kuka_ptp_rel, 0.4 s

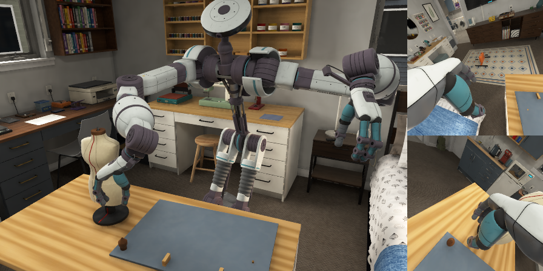R joints 103 5 -98 63 -122 100 -58, 850 44 197, 0 0 -100, 46 -89 0, 52, tips 21 22 153, 34 94 155, 9 95 154. L joints 135 107 -98 114 69 -77 54, 503 688 430, 16 -17 -97, -73 -69 -1, 76, tips 21 -10 154, 30 -106 155, 6 -106 155. Torso joints 514. Camera 1344 821 754, -74 -57 -35, -60 80 -2

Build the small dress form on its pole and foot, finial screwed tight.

R: PTP_REL {A1 -5.70, A2 -7.38, A3 0.83, A4 -14.10, A5 -2.98, A6 -2.26, A7 0.97}
R: GRIP(52.5)
L: PTP_REL {A1 0.17, A2 0.02, A3 0.31, A4 0.09, A5 0.10, A6 -0.22, A7 -0.02}
L: GRIP(76.2)
SET_torso({t1 -1.5})
